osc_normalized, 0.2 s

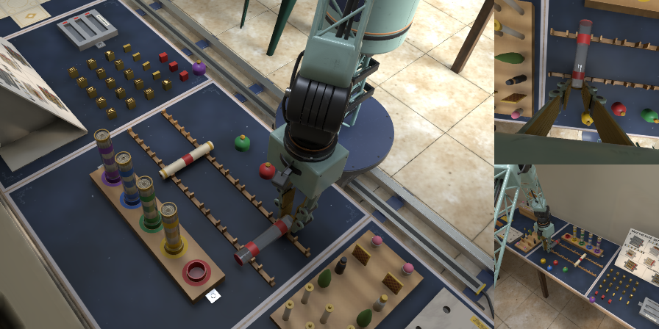R 754 409 40, 0 0 -100, -1 -100 0, 28. Base. Camera 1202 711 896, -43 -43 -79, -75 66 5

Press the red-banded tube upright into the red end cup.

[0.004, -0.009, 0.169, -0.026, 0.010, 0.028, 0.78, 0.000, 0.000, 0.000]
